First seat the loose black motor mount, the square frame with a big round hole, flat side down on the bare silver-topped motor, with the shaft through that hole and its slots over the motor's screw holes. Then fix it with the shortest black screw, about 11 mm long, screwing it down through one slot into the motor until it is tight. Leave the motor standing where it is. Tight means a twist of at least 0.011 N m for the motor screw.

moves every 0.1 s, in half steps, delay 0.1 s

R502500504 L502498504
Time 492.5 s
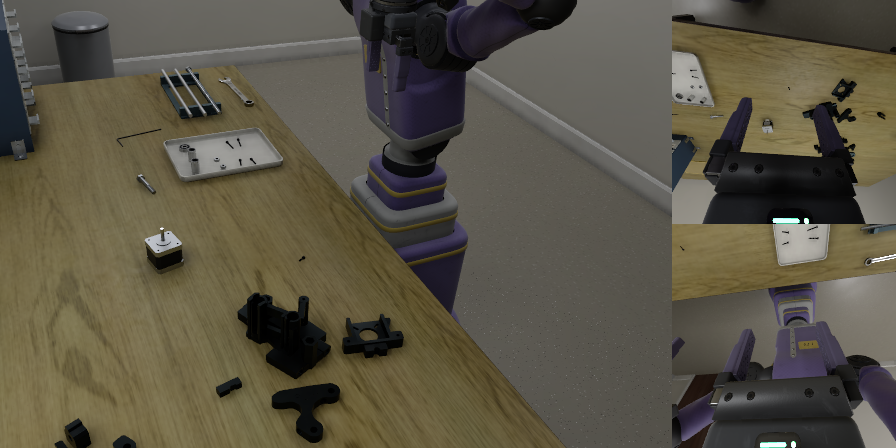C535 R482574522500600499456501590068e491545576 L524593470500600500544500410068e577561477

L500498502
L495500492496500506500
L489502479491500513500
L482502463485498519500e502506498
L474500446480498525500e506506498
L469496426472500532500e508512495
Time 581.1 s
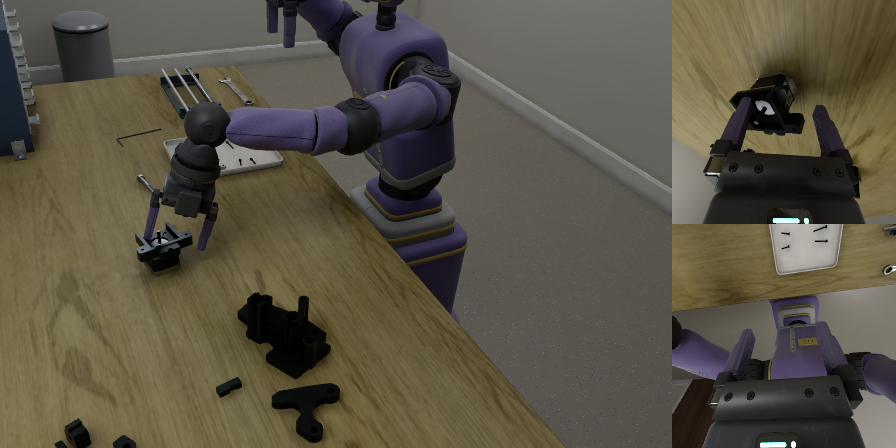C535 R482598523500600500456501590068e476577572 L450650441473594480594530516068e515612472

L504492504
L505490508500494502500
L499494518511462507500
L494500530519430515500
L488500533523416519500
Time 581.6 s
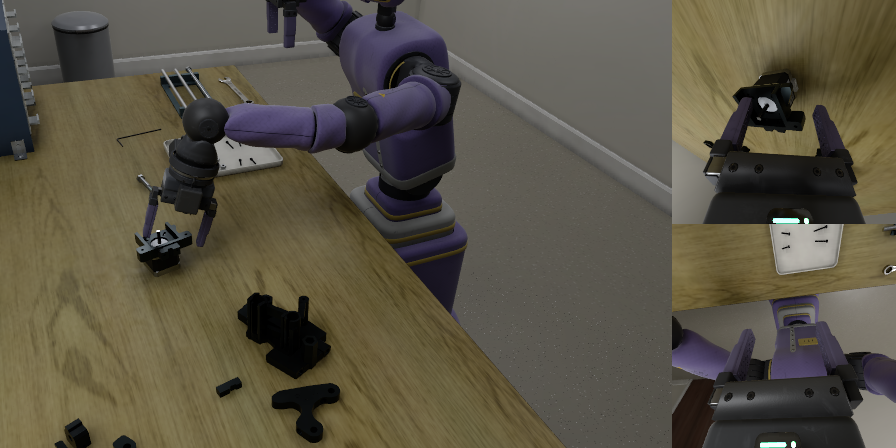C535 R482598523500600500456500590068e476577572 L449649442473594481588532536068e514612473

L484498529525412518500
L480496527525412518500
L479496521521420519500
L489500513513450511500
L501504508
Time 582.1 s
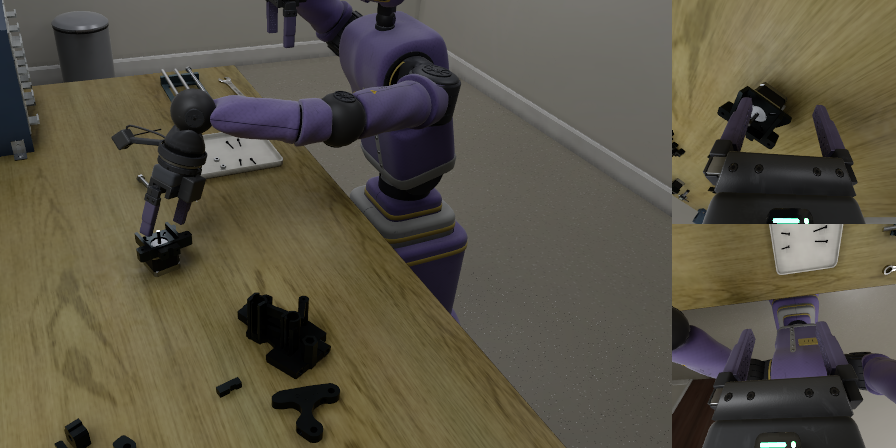C535 R482598523500600500456500590068e476577572 L443649448473594480530528591068e508611478

L504504506
L506504506
L506502506
L506502506500500500500
hold
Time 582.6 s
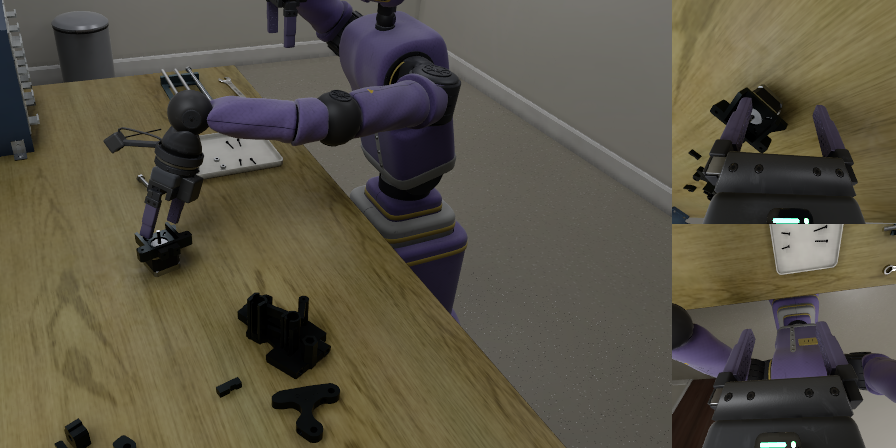C535 R482598523500600500456500590068e476577572 L443650449473594480527527592068e508612478

hold
L514502501494526494500
L524504496485554489500
L528504492483564485500
L525502488483566485500
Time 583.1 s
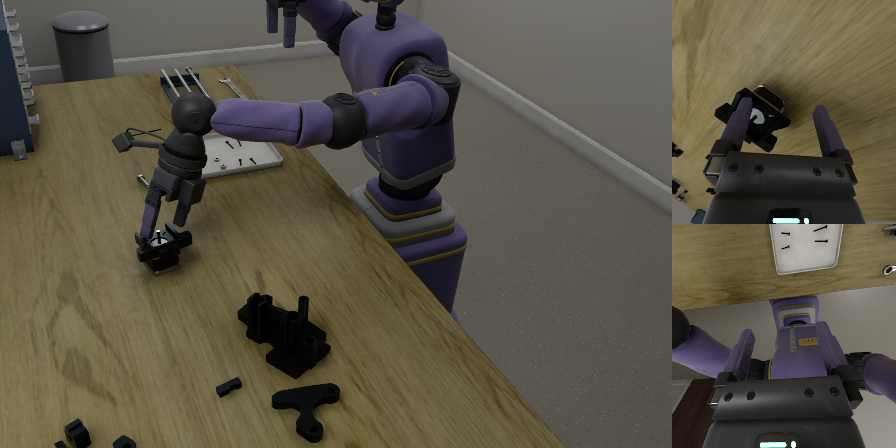C535 R482598523500600500456501590068e476577572 L445650448473594480546531583068e511612475

L523502486481566485500
L521500485481566485500
L519500485483564485500
L515498485483560485500
L509498491489538491500
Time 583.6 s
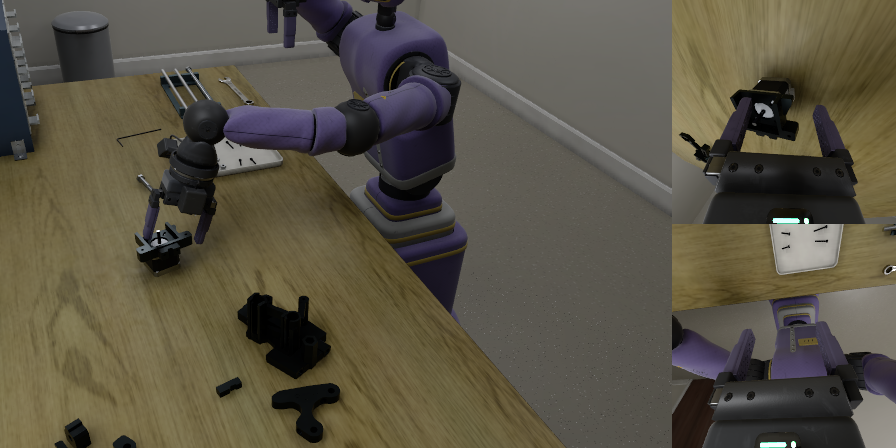C535 R482598523500600500456500590068e476577572 L449650442472594481590532528068e515612472

hold
hold
hold
L504496504
L504494504
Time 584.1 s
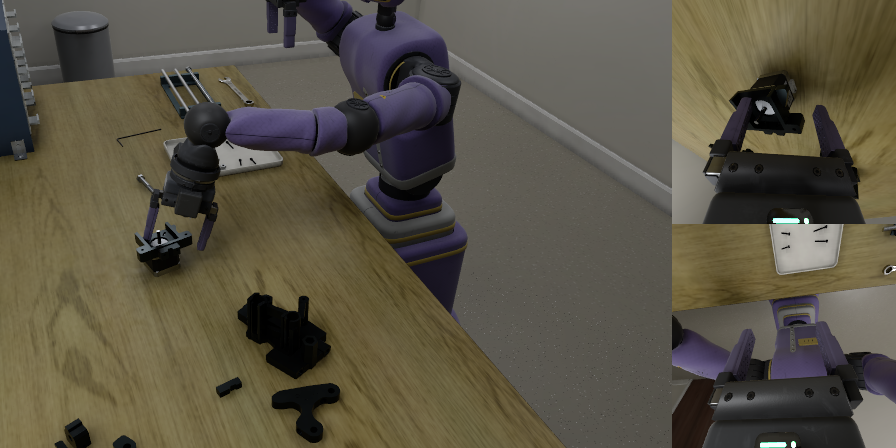C535 R482598523500600500456500590068e476577572 L450650441473594481594531517068e515612472

L502492504
L503492508500494500500
L501496518509464507500
L494500528519430515500
L488500533523416519500
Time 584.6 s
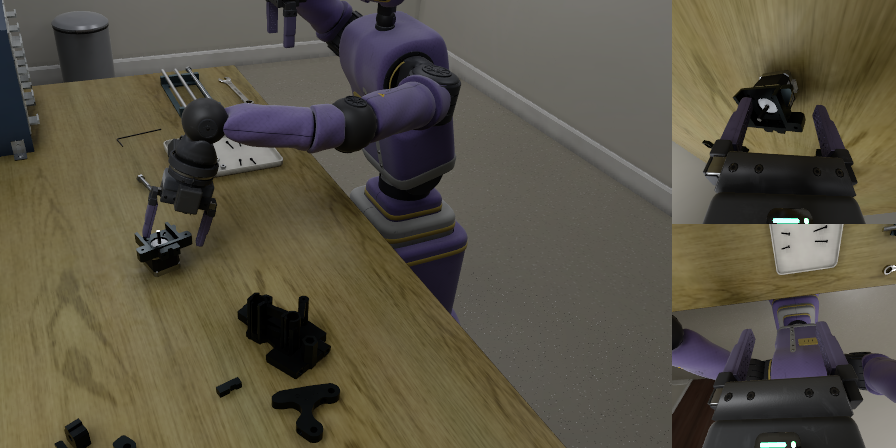C535 R482598523500600500456500590068e476577572 L449649442473594480590532529068e514612473

L482498531523412519500
L480496527525412518500
L479494521523420519500
L489498513513450511500
L499504508504482504500
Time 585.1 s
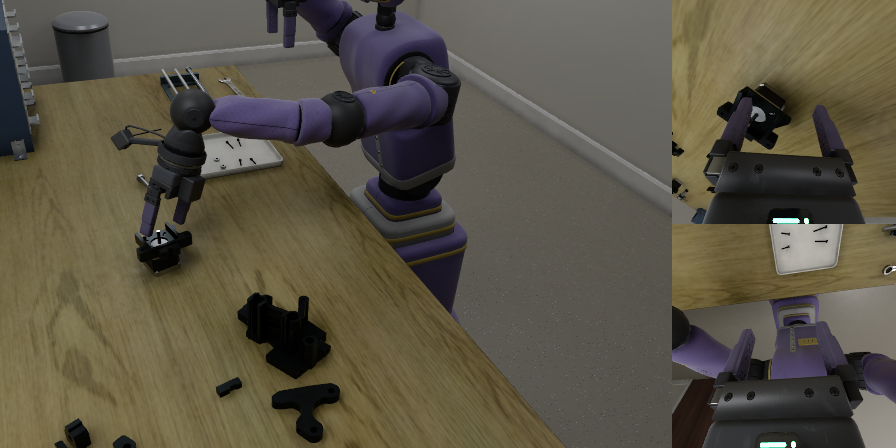C535 R482598523500600500456500590068e476577572 L443649448473594480529527592068e508611479

L504506506
L506504506
hold
hold
L516504501492528495500
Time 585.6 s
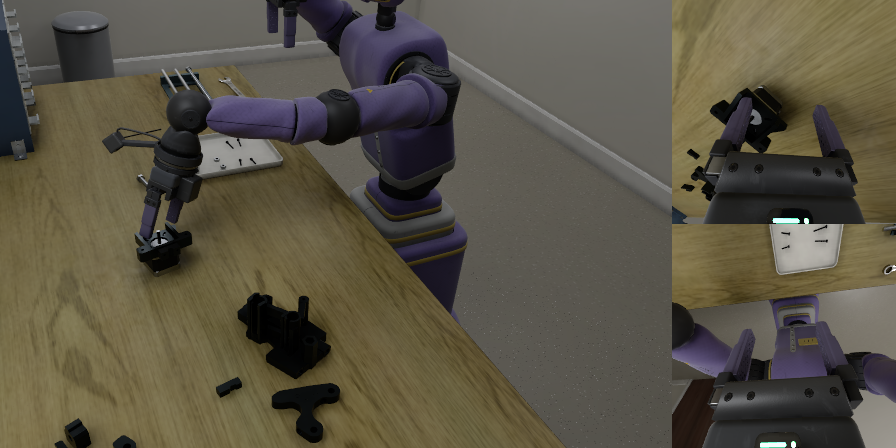C535 R482598523500600500456500590068e476577572 L442650449473594480526527593068e508612479

L526504496485556489500
L528504492483566485500
L527504488481566485500
L525502486481566485500
L521500485483566485500
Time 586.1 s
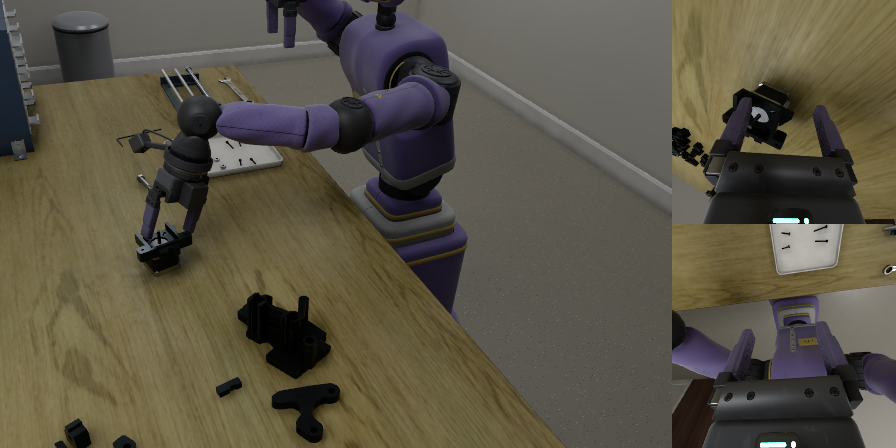C535 R482598523500600500456501590068e476577572 L447650446472594480566534567068e513613473

L517500483483566485500
L515498483483560485500
L509498491487536491500
L506500502496512496500
hold
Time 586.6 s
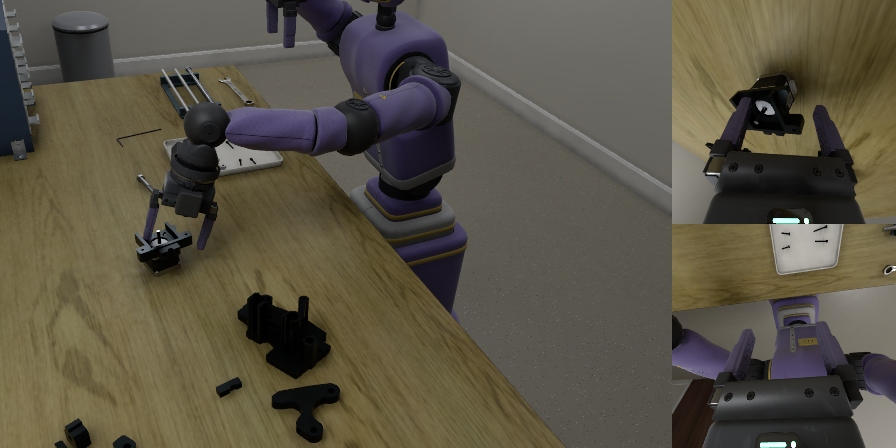C535 R482598523500600500456501590068e476577572 L450650441473594480593531518068e515612472

hold
L504496504
L504494504
L504492504
L503492508500494500500
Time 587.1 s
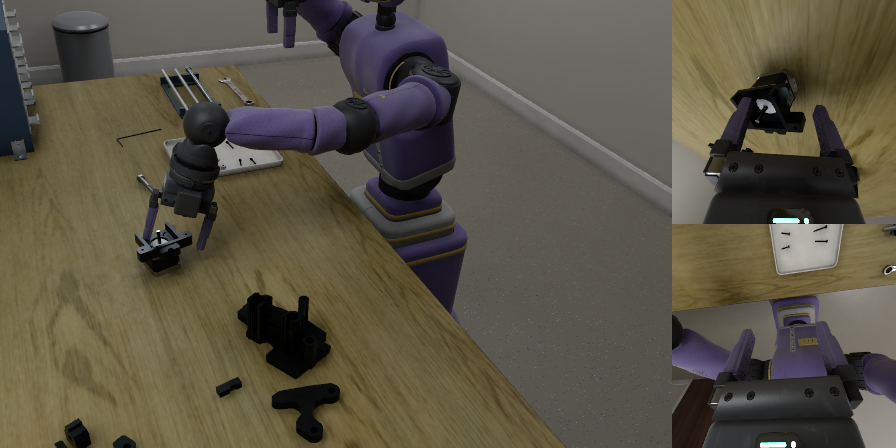C535 R482598523500600500456500590068e476577572 L450650440473594481594530518068e514612473

L499496518509464507500
L494500530519430515500
L490500533523416519500
L484498531525414518500
L478496528525412518500
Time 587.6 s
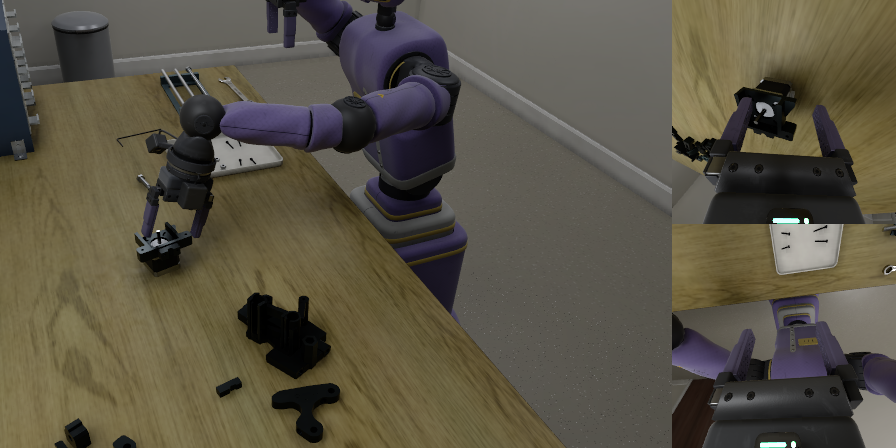C535 R482598523500600500456500590068e476577572 L447649446473594480568533566068e512612474

L477494522523418519500
L489498513513450511500
L500504506
L506504506500498502500
L506504506
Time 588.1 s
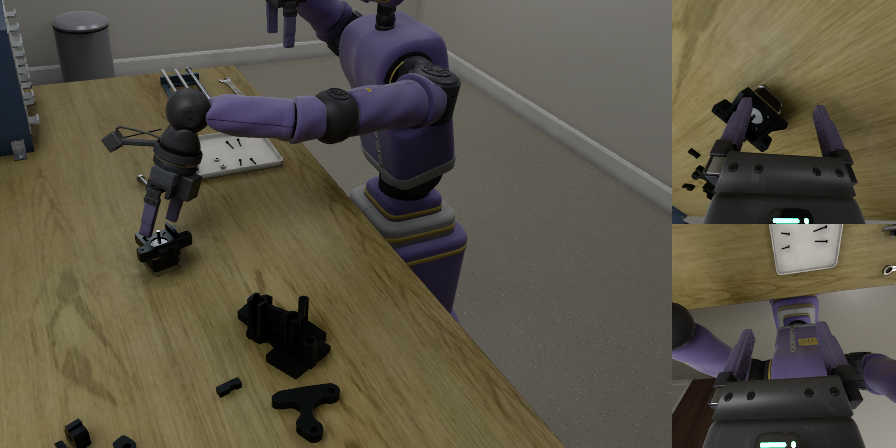C535 R482598523500600500456500590068e476577572 L442649448474594480526526593068e507612479

hold
hold
hold
L516504501492528495500
L524504496485554487500
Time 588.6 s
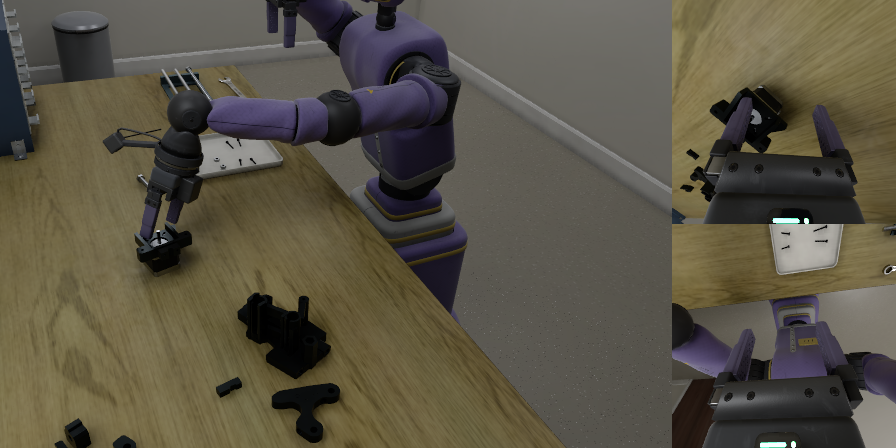C535 R482598523500600500456501590068e476577572 L442650448473594480526527593068e508612478

L528504492483564485500
L525502490481566485500
L523502488481566485500
L521500487483566485500
L519500485483566485500
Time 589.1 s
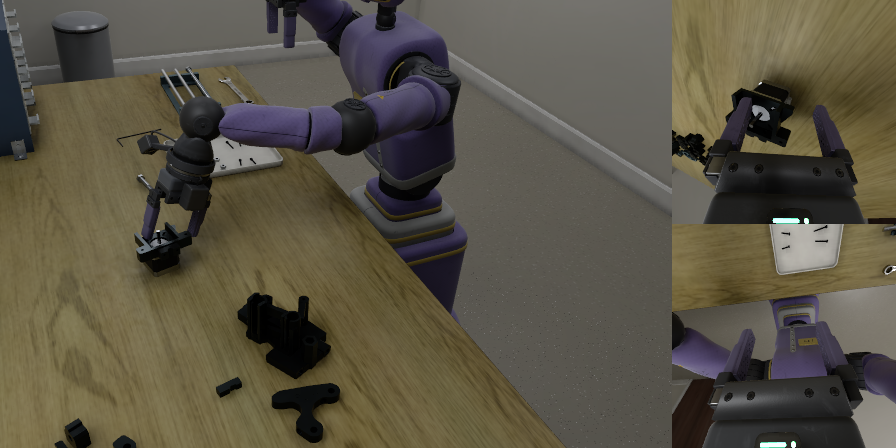C535 R482598522500600500456500590068e476577572 L448650445473594480574534558068e514613473

L515498485483560485500
L509498491489538491500
hold
hold
hold
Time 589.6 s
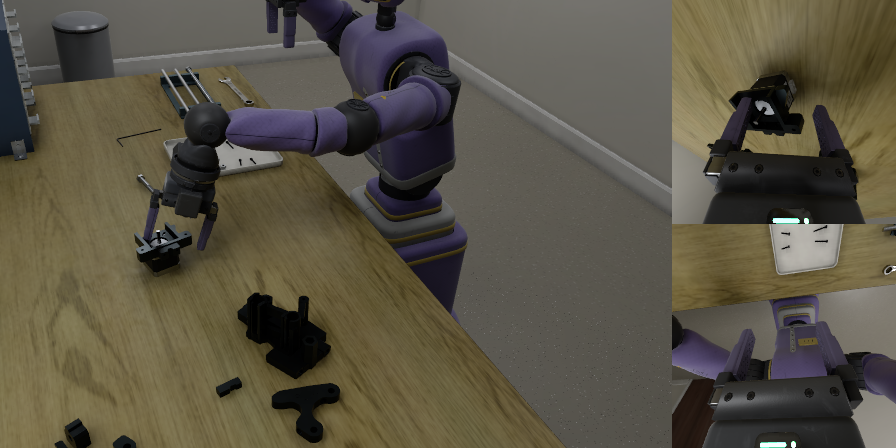C535 R482598523500600500456500590068e476577572 L450650441473594481593531518068e515612472

L504496504
L504494502
L504492504
L503490508500494500500
L499496518509464507500
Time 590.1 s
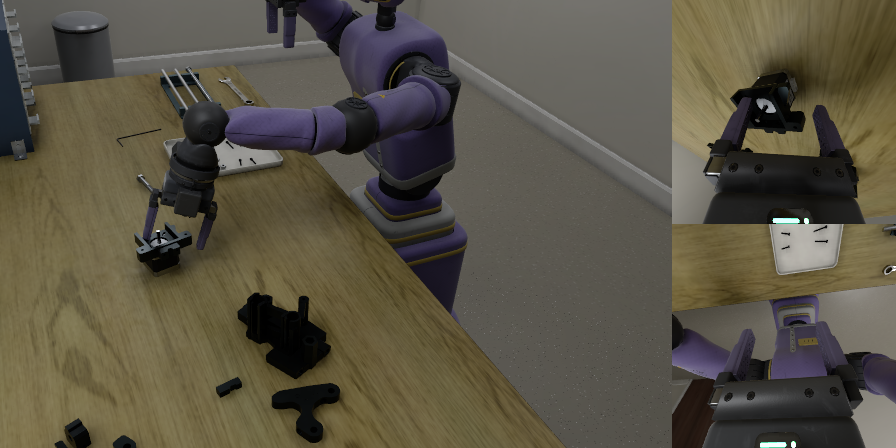C535 R482598523500600500456500590068e476577572 L450649441473594481593531519068e514612473

L494500528519430515500
L488500533523416519500
L484498531525414518500
L480496525525412518500
L477496522521418519500
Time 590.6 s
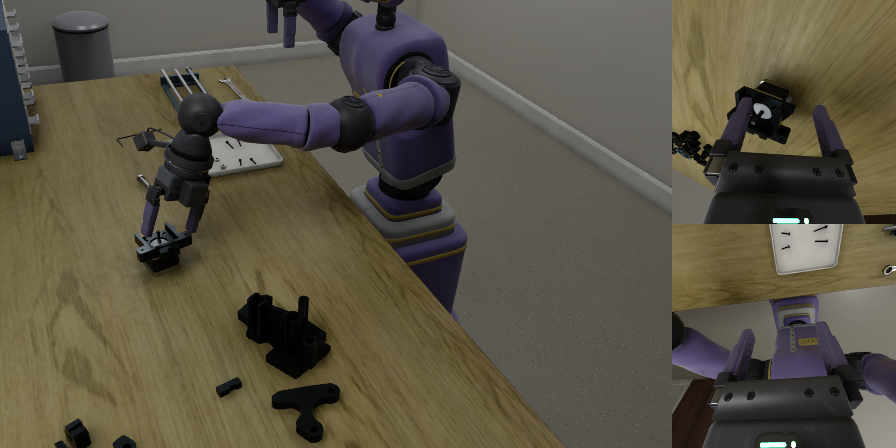C535 R482598523500600500456500590068e476577572 L446649447474594481554531578068e510612476

L487498515513450511500
L501502508504484504500
L506504504
L506504504
hold
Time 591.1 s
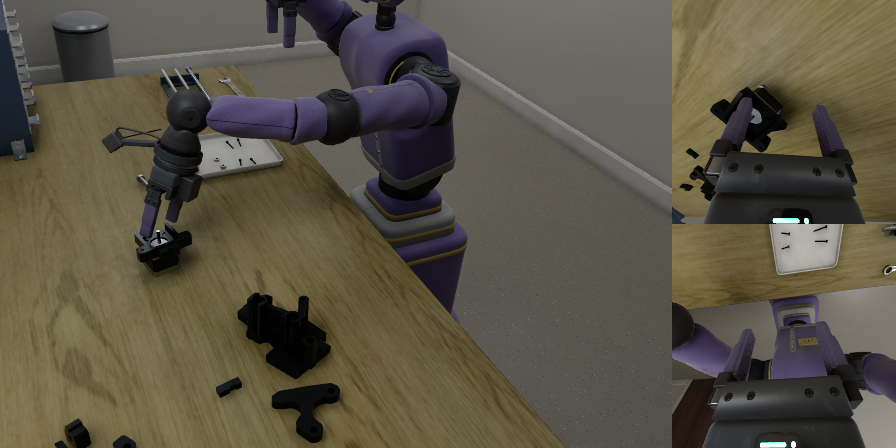C535 R482598522500600500456500590068e476577572 L442650448473594480525526593068e507612479

hold
L516504503492530495500
L526506498483558487500
L528504492481568485500
L525504488483568485500
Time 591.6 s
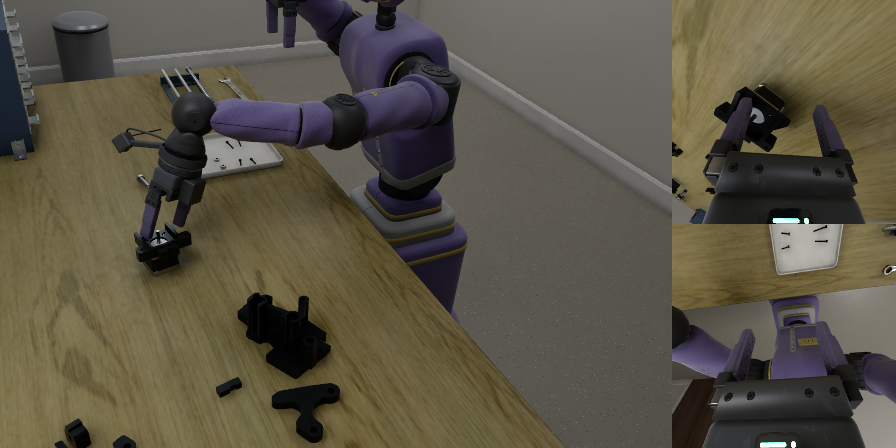C535 R482598523500600500456501590068e476577572 L444650448473594479545531583068e511613475

L523502486483568485500
L521500485481568483500
L519500481481568483500
L515498483483562485500
L509498491489538491500
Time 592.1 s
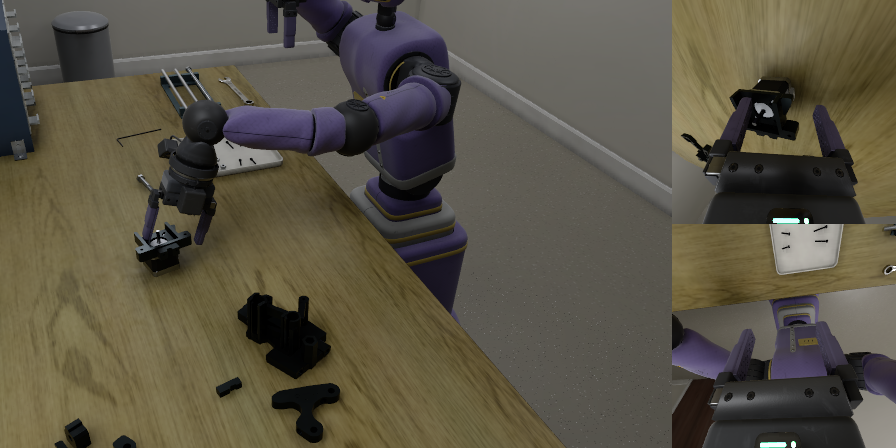C535 R482598523500600500456501590068e476577572 L449650442473594481591532526068e515612472

L506500500496514496500
hold
hold
L504498506
L504494506
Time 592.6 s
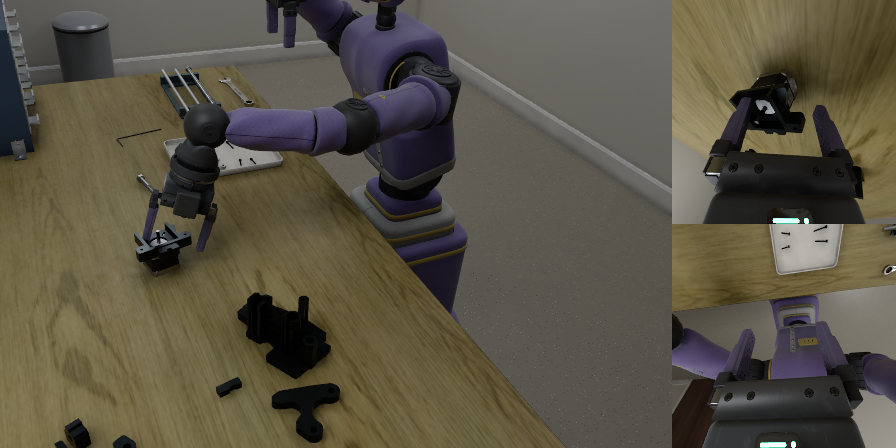C535 R482598523500600500456500590068e476577572 L450650440472594481594531515068e514612473

L504490506
L505490508500494500500
L501496518509464507500
L494500528519432515500
L488502533523416519500
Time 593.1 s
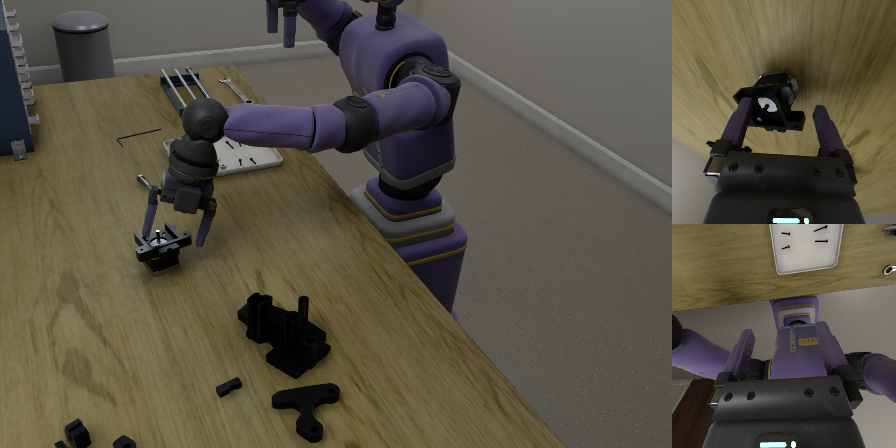C535 R482598523500600500456500590068e476577572 L449649442473594480588532534068e514612473

L484500531525414518500
L480496525525414518500
L479494521521420517500
L491498515513452511500
L501504508
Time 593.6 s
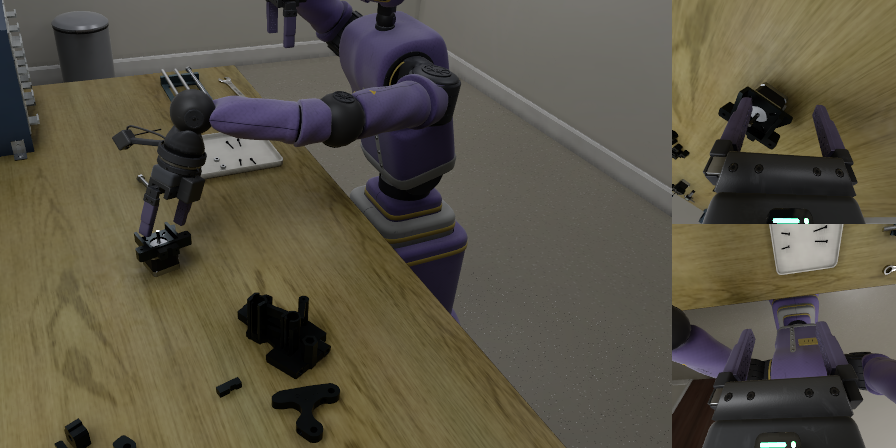C535 R482598523500600500456500590068e476577572 L443649448474594480537529588068e508612478

L506506504500498502500
L506504506
L506502506
hold
hold
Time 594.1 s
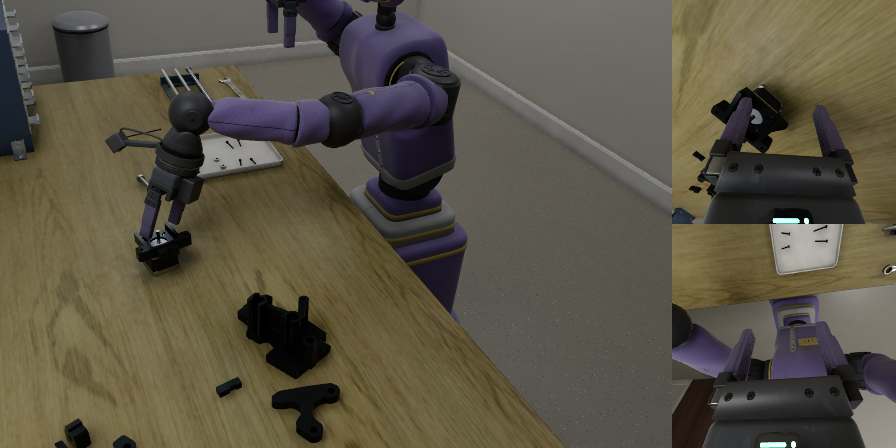C535 R482598523500600500456501590068e476577572 L443650448473594480530528591068e509612477

L514502501493528492500
L524504494485558487500
L527504490481566485500
L525502488481566485500
L521502487483564485500
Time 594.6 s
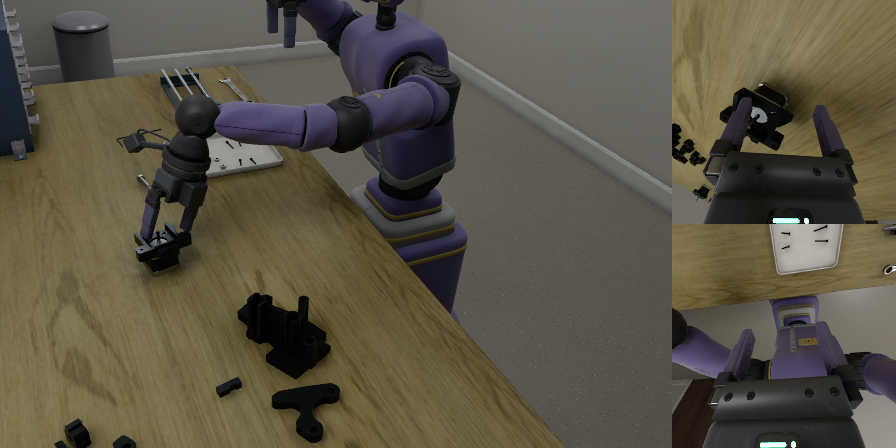C535 R482598523500600500456501590068e476577572 L446650446473594480565534568068e513613473

L519500485483564485500
L517500483481566485500
L513498483483562485500
L509498491489536491500
L508500501496512496500
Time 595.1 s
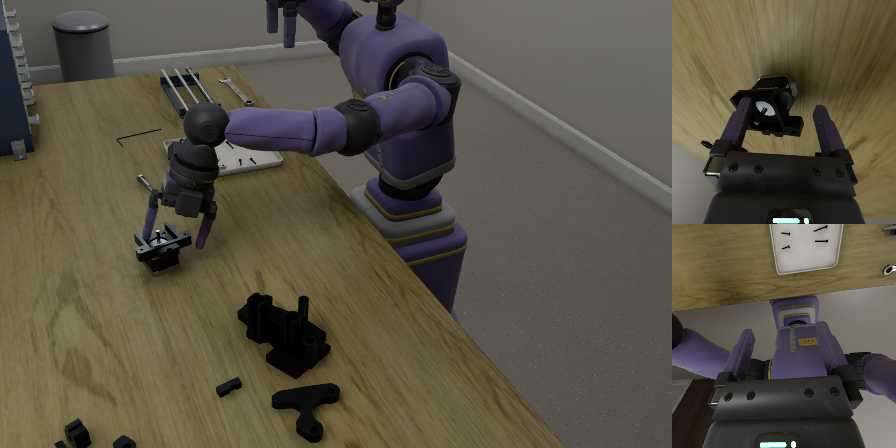C535 R482598523500600500456500590068e476577572 L449650440472594481594531516068e514612473

hold
hold
L504500506
L504496506
L504494506
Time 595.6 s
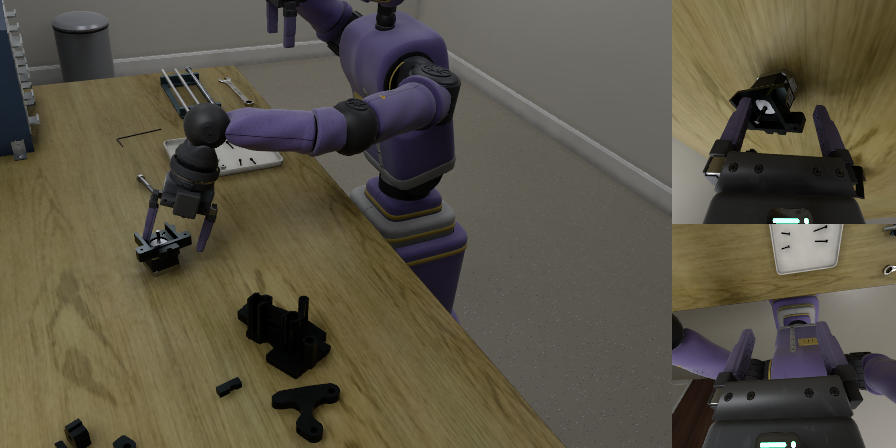C535 R482598523500600500456500590068e476577572 L450650440473594480594530514068e514612473

L504492506
L503492508500494500500
L499496518511464507500
L496500530519432515500
L490500533523418519500
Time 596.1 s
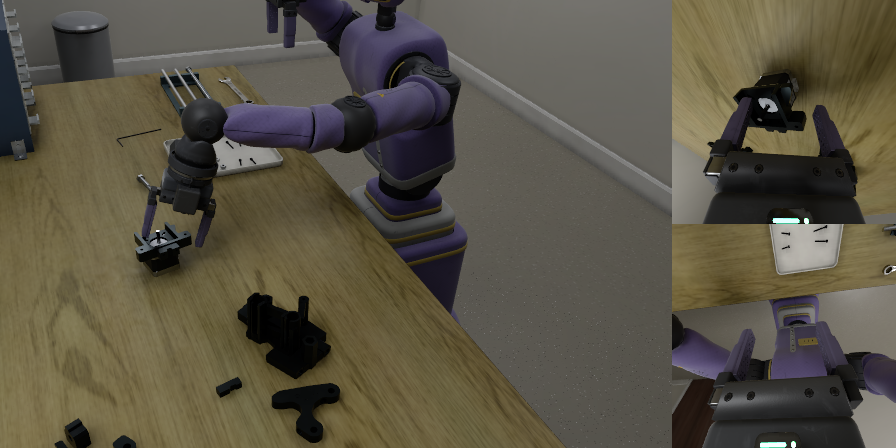C535 R482598523500600500456500590068e476577572 L449649442473594480591531526068e514612473

L484498531523414519500
L480496527525414518500
L479496521523420517500
L491500513513452511500
L501504508502484504500
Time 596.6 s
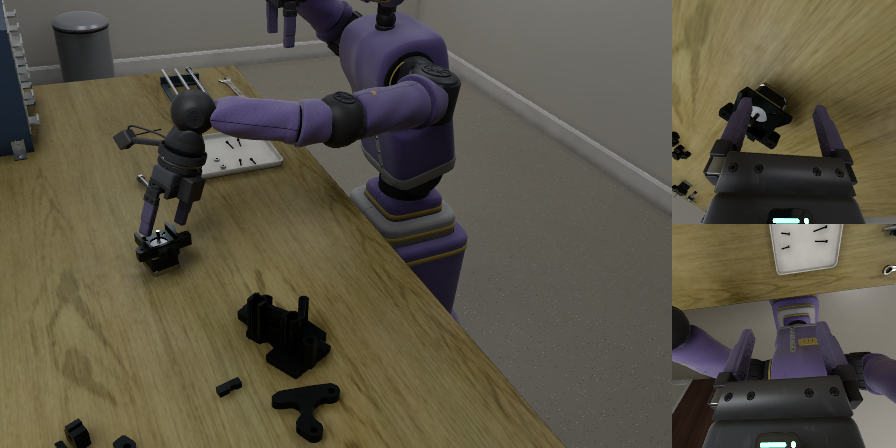C535 R482598523500600500456500590068e476577572 L443649448474594481534528590068e508612478

L504506506
L506504506
L506502506
hold
hold
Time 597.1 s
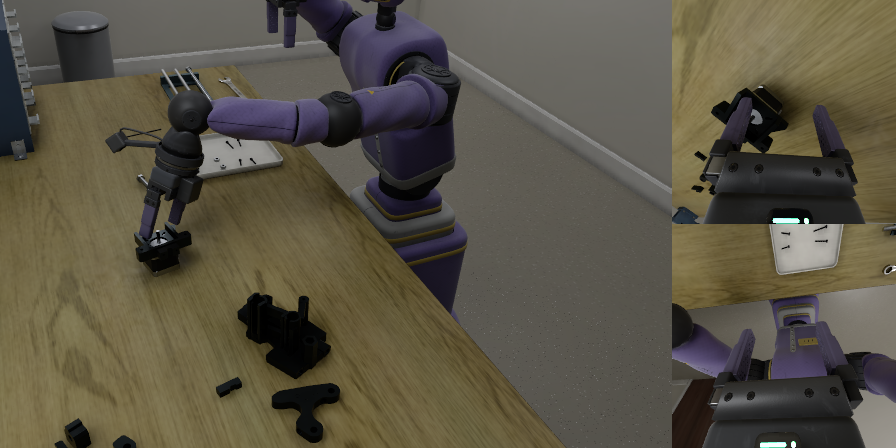C535 R482598523500600500456500590068e476577572 L443650448473594480531528591068e508612478

L516502501494528494500
L524504494485556489500
L525504490483564485500
L523502488483564485500
L521502487483564485500
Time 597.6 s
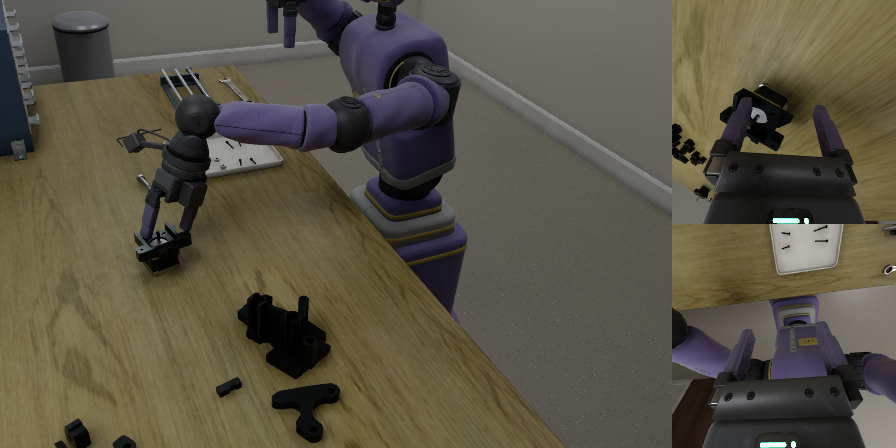C535 R482598523500600500456501590068e476577572 L446650446473594480565533568068e513613474

L519500485481566485500
L517500483481566485500
L515498483483560485500
L509498491489538491500
hold
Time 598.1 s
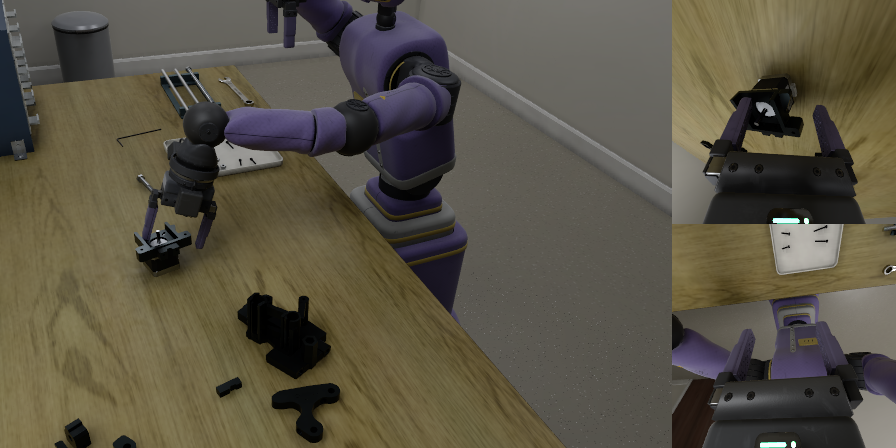C535 R482598523500600500456501590068e476577572 L449650441472594480593531519068e514613473

hold
hold
L504498506
L504494506
L504492506
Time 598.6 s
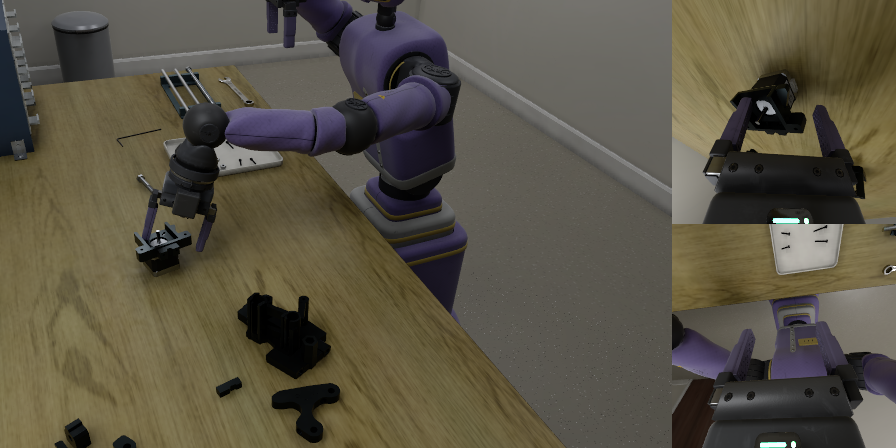C535 R482598523500600500456500590068e476577572 L449650440473594480594530513068e514612473

L505490508502494500500
L501496518511464507500
L496500528519432515500
L490500533523416517500
L484500533523414519500
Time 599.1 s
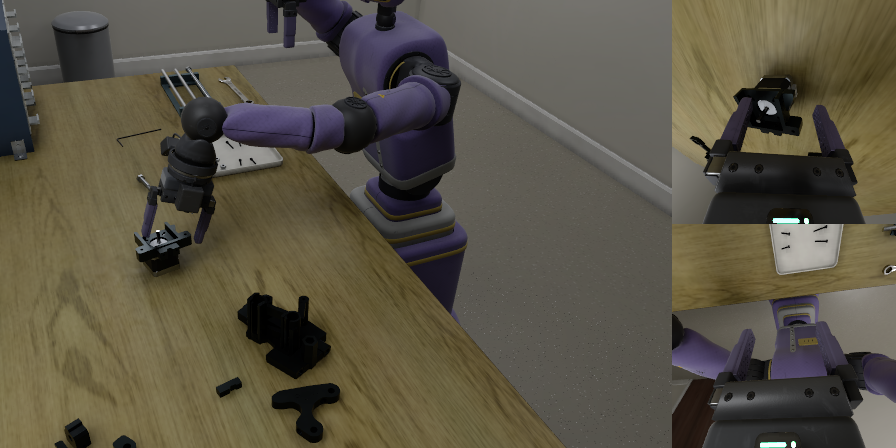C535 R482598523500600500456500590068e476577572 L448649444473594480581533548068e513612474

L480496527523414519500
L479494521523420519500
L489500515513452511500
L501504508504484504500
L506504504
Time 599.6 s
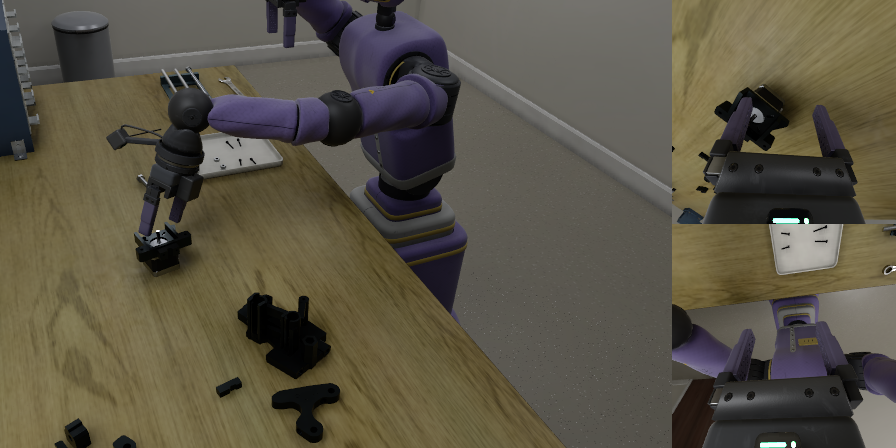C535 R482598523500600500456500590068e476577572 L443649449473594480532528590068e508612478

L506504504
hold
hold
L514504501492528495500
L524504496483554489500
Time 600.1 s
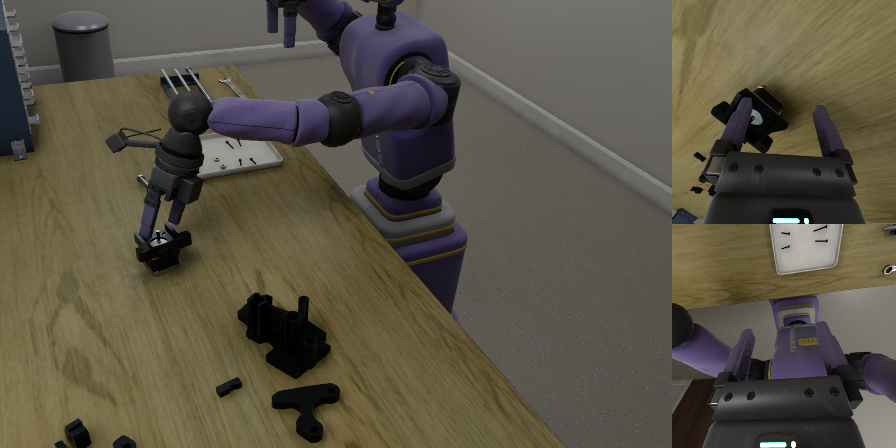C535 R482598523500600500456501590068e476577572 L443650448473594480534529590068e510613477

L525502490483564485500
L523502488483566485500e510496493
L521502487481564485500
L519500485481564485500
L517498483483564485500
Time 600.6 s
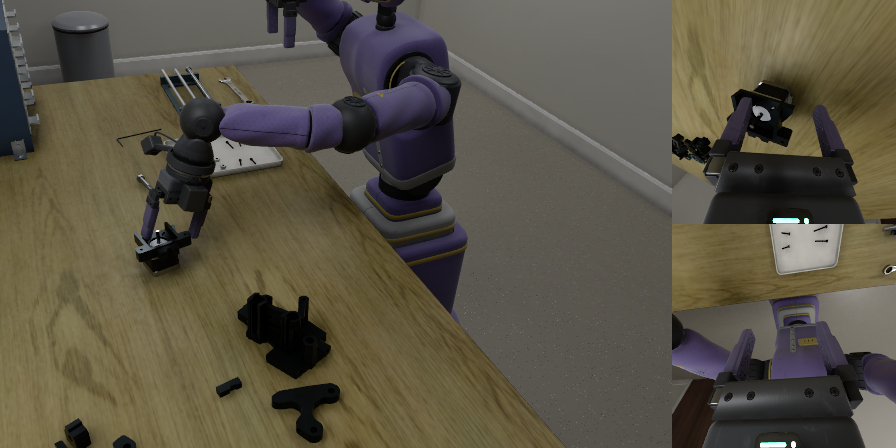C535 R482598523500600500456500590068e476578572 L448651444473594480581534548068e514612473

L513498483483560485500
L509498491489536491500
L506500502496512496500
hold
hold
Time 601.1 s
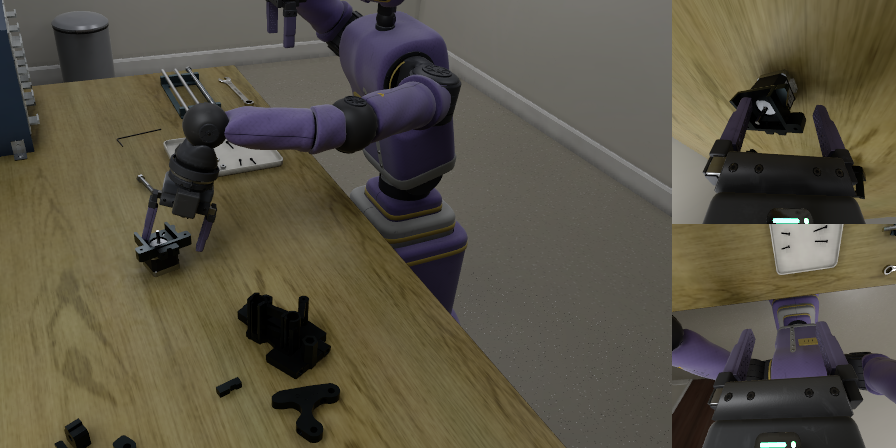C535 R482598523500600500456500590068e476577572 L449650440473594480594530513068e514612473

L504498506
L504494506
L504492506
L505492508502494502500
L501496518511464507500
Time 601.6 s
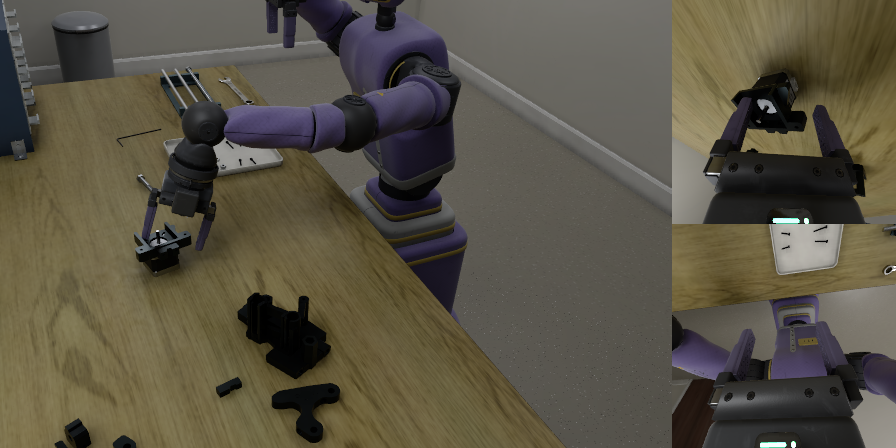C535 R482598523500600500456500590068e476577572 L449649440473594480594530514068e514611473

L496500528519432515500
L488500535523416519500
L484498531523414519500
L482496527523414519500
L479496521523420517500
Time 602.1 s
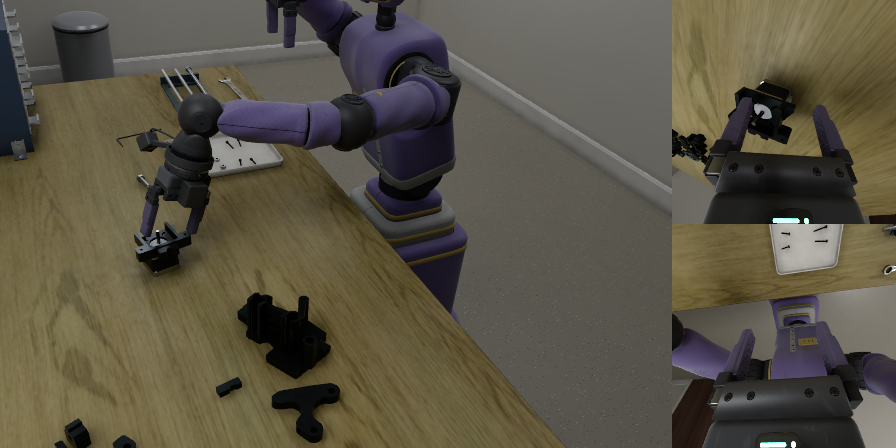C535 R482598523500600500456500590068e476577572 L446649446473594480565533569068e512611474

L489500513515452511500
L501504508
L506504506
L506504506
L506502506500500500500
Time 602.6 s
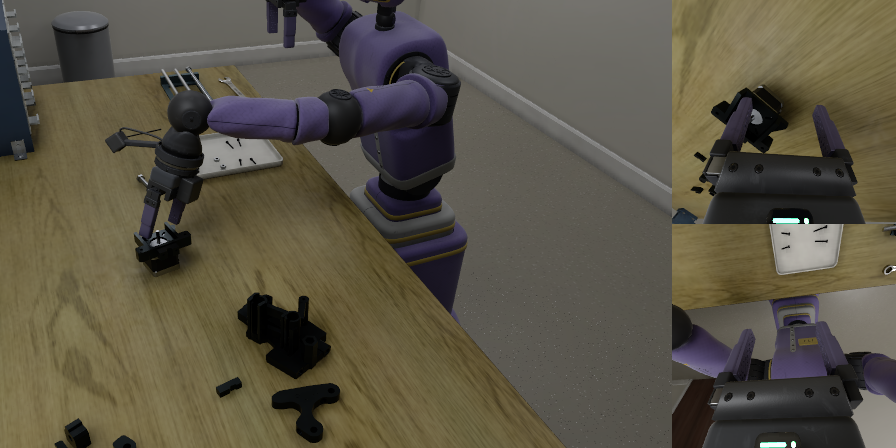C535 R482598522500600500456500590068e476577572 L443650448473594480532528591068e509612478

hold
hold
L514504501492528495500
L524504494483556487500
L525504490483564485500
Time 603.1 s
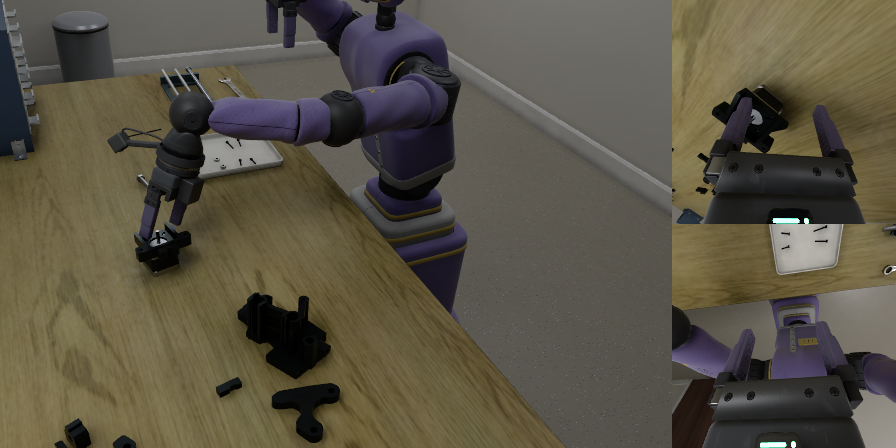C535 R482598523500600500456501590068e476577572 L443650448473594480539530587068e510612476

L523502488483564485500
L521502487483564485500
L519500485481564485500
L517500483481566485500
L513498483483560485500
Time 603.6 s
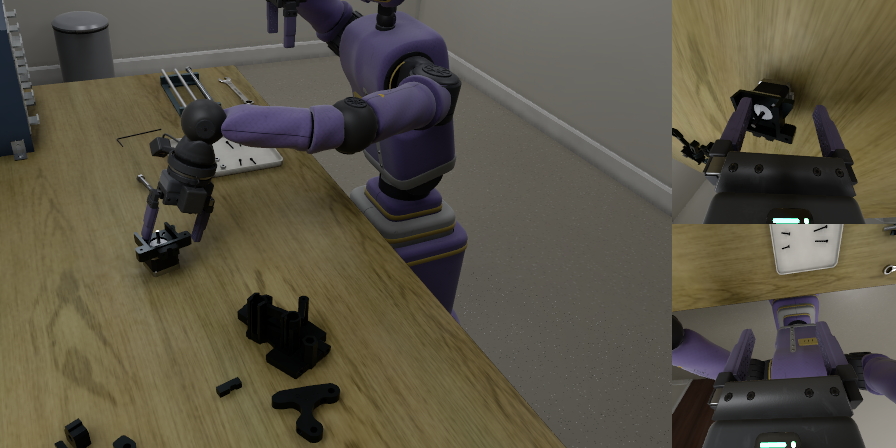C535 R482598523500600500456500590068e476578572 L448651443472594480584534542068e514612473

L509498491489536491500
L506500502496512496500
hold
hold
L504496506
